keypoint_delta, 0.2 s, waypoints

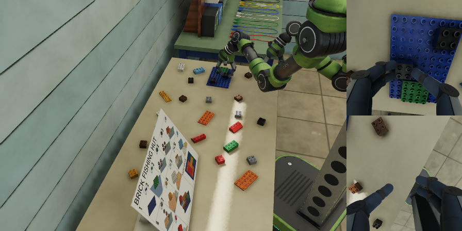R 487 859 1282, 0 100 0, 98 0 21, 42, tips 0 -30 145, 12 30 146, -12 30 146. L 269 951 1391, 5 100 -1, -95 5 30, 26, tips 0 21 144, 12 -22 146, -12 -22 146. Base. Camera 1724, -3 67 74, 100 4 0

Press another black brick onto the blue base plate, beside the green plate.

R500500500495501499504501501t500497500i500501501m500501501 L498502500513500495486502504t500480492i500518494m500517494 B500500500
